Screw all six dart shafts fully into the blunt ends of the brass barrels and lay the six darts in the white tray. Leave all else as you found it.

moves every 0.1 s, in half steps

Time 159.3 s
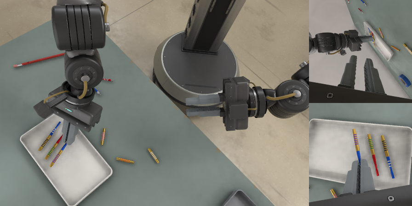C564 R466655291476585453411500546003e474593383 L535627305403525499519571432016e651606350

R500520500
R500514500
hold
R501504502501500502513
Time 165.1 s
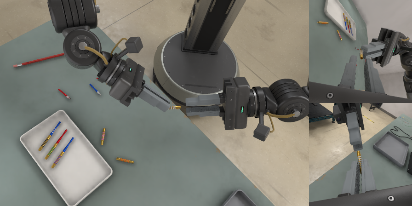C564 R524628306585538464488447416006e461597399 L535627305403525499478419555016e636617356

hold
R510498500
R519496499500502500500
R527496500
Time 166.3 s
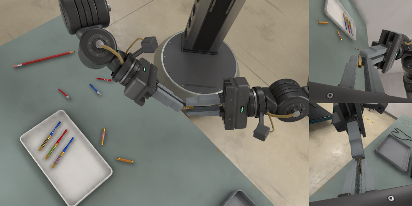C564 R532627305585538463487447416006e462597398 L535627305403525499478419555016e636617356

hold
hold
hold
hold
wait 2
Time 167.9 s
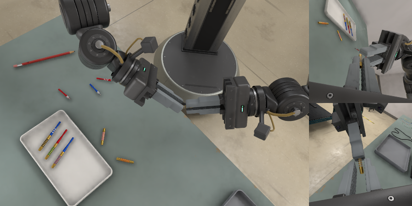C564 R532627305585538463487447416016e462598398 L535627305403525498478419555006e637619356

R496500501
R474506502
R445514503506500501500
R415524515523500501500
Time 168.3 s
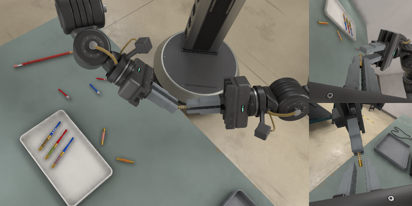C564 R527628306585538464487448415016e461598399 L535627305403525498478419555006e637619356

R396528534540498501500 L500500500503500500500
R388532554553498501500 L500500500520496500500
R387530569557500503500 L500498500540490501500
R389528578552504507500 L500500500550486501500
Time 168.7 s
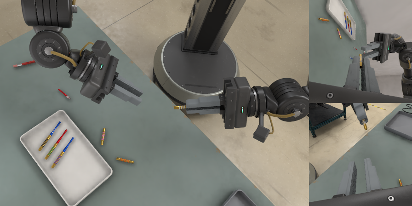C564 R506634314585548477488476404016e462592399 L535627305403525498477413544006e636618356

R387528587543508511500 L501500502550486501500
R387532589527510517500 L501500502533492501500
R387538592516512525500
R399550588514514532500 L498498501503500500500
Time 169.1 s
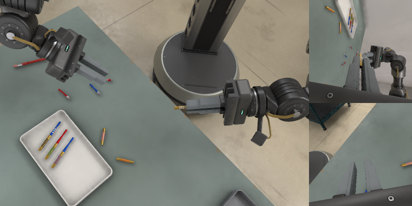C564 R484640331578560482482494402016e459584406 L535627305403525498475405521006e635619357

R419562579516512535500
R463564551516508525500
R504556519512504516500
R520536500
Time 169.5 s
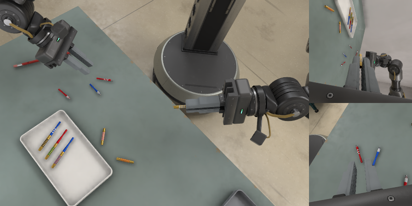C564 R475652341566573483476499403016e456584413 L535627305403525498475405520006e635618357

hold
hold
hold
hold
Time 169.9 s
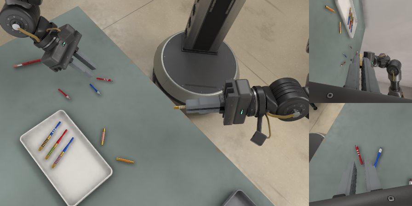C564 R476653341565575484476500403016e456585413 L535627305403525498475405520006e635618357

R509510499
R518520497
R522526496
R521524495
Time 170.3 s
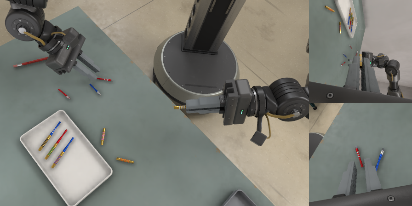C564 R479657340565575484476500403016e455587413 L535627305403525498475405520006e635618357

R516518495
R513512498
R507506500500500500500
R504504499500500500484
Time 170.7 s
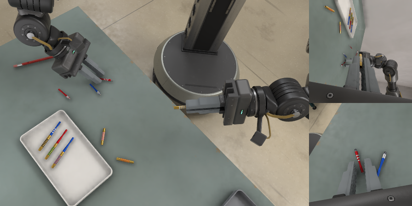C564 R481659340565575484476500403016e455588413 L535627305403525498475405520006e635618357

hold
hold
hold
hold
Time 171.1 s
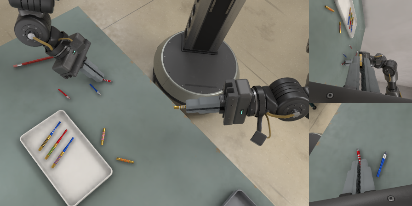C564 R482660340565575484476500403003e455588413 L535627305403525498475405520006e635618357

hold
R502472499497500500500
R502442496488502501500
R511416482466504500500
R520412466444508498500
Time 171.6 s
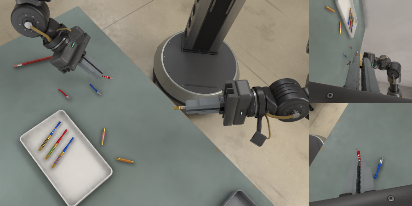C564 R482651338564573477475491404003e453587418 L535627305403525499475405520006e635618357

R532424445428510496500
R540442429422510495500 L500500500
R550460419421506493500
R556470417421502493500
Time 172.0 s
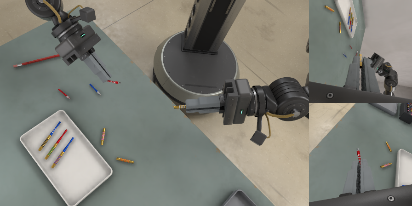C564 R490639326564551443470448420003e448596431 L535627305403525498475405520006e635618357

R563478420421496493500
R571480421422492498500
R586480428430486502500
R600478437439486507500
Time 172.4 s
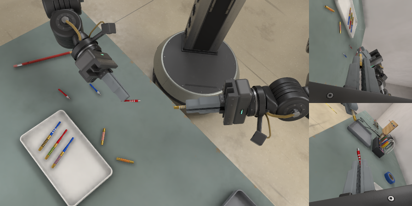C564 R503634311568518429472416453003e450601422 L534627305403525498475405520006e635618357

R597480459458490506500e523512426
R580482484475494503500e516502454
R546488499
hold
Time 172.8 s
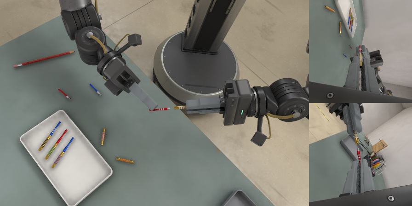C564 R518631305571505430477408469003e454602412 L535627305403525498475405520006e635618357

hold
hold
hold
R504498502500502500500
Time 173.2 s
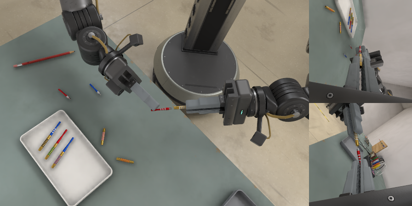C564 R518631306571505430477408469003e454603412 L535627305403525498475405520006e635618357

R507496503
hold
hold
R503500500
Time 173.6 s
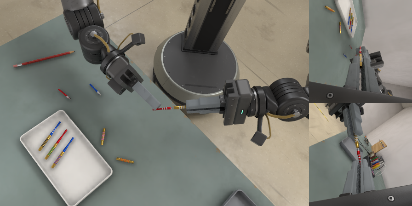C564 R519630306571505430476408470003e454602412 L535627305403525498475405520006e635618357

R506498501
hold
R506498501503500500500 L501500502493502500500
R504498499510498500500 L501500502454512498500
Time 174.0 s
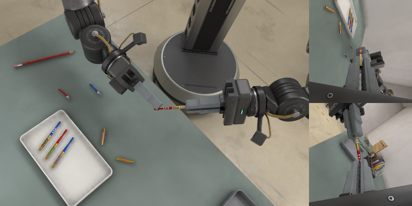C564 R520630306571506430476408468003e454602412 L535627305403525498475406524006e635618357

R502498499517498500500 L500500500413522499500
R502498499520496500500 L500498500386530499500
R502498499520494500500 L501498502380532498500
R502498499522494499500 L500498500379530497500
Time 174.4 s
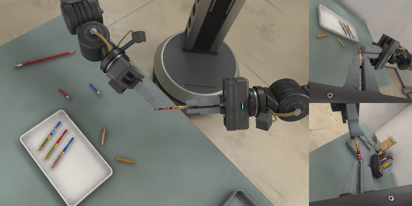C564 R520630306573515434478413456003e454599412 L535627305403525498485449585006e638618355

R500500500523494501500 L500500500380530498500
R502500499523494501500 L501500502380532498500
R502498499523494501500 L501500502378532499500
R502498499522496499500 L500500500380532498500
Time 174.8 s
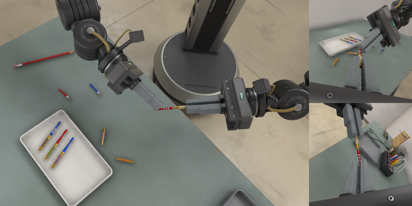C564 R520630306576525440480421442003e455596410 L535627305403525498505527596006e642617354

R500498500522496499500 L500500500380532498500
R500498500522494499500 L501498502380532498500
R502498499521494502500 L501500502380530498500
R502498499521494502500 L500500500378532499500
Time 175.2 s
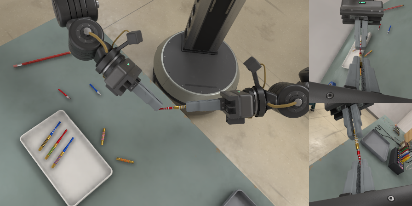C564 R520630306577534447483430431003e457593408 L535627305403525498522587544006e646614352

R502498499522496499500 L500500500380532498500
R502498499522496499500 L500500500380532498500
R500500500522494499500 L500500500378530499500
R502498499523494501500 L501500502378532499500e515472494
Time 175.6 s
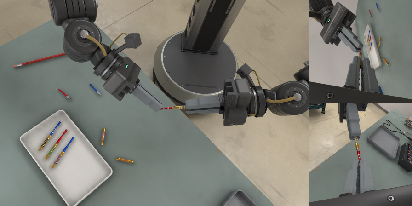C564 R520630305579541455486441420003e459589404 L534627305403525498524590463006e650610351

R503498500522494499500 L503498500380532498500
R502498499522496499500 L500498500378532499500
R500500500522494499500 L498500501380532498500
R500500500523494501500 L500500500378532499500
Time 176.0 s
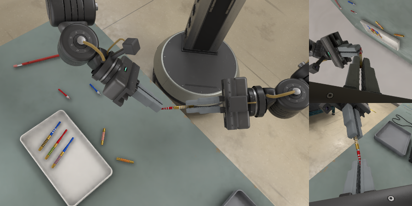C564 R520630305581547465489454412003e462587399 L535627305403526498510533406006e651604350

R502500499523494501500 L500500500378532499500
R502500499523496501500 L501500502378532499500
R502498499520496500500 L500498500380530498500
R502498499520494500500 L500498500380532498500
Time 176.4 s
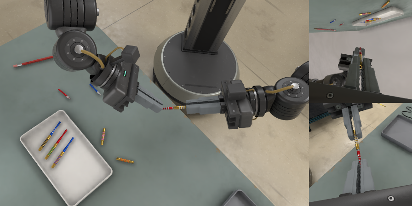C564 R520629305582552475492467406003e467583394 L535627305403525498490455411006e651599350

R502500499522494499500 L500500500381532500500
R502500499523494501500 L500500500378532499500
R502500499523496501500 L500502500380532498500
R502498499522494499500 L501498502380532498500
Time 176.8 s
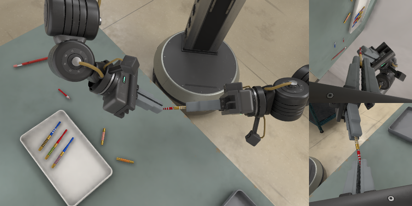C564 R520629305582555485496480402003e472581388 L535627305403525498477409466006e648594351

R500500500520494500500 L500500503387530498500
R500500500513496501500 L500500500424520498500
L500500500467510499500
hold
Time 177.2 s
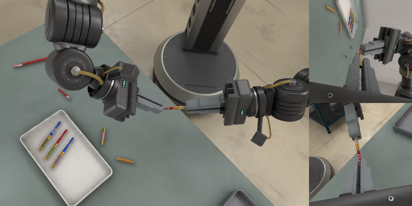C564 R520629305582556492498489401003e477580383 L535627305403525499475405520006e645592352

hold
hold
R502500499500500500510
R502500499500500500509
hold
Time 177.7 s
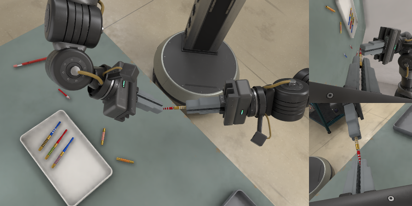C564 R520630305583556493498489401004e477580383 L535627305403525498475405520006e645592352

hold
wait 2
R500502500
R500508500
R500510500
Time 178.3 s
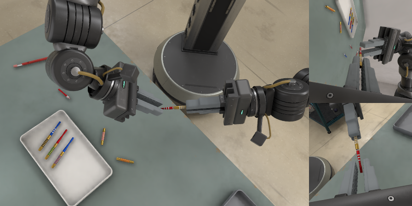C564 R520630305583556493498489401012e477581383 L535627305403525499475405520006e645592352

hold
hold
R501498502500500500488
hold
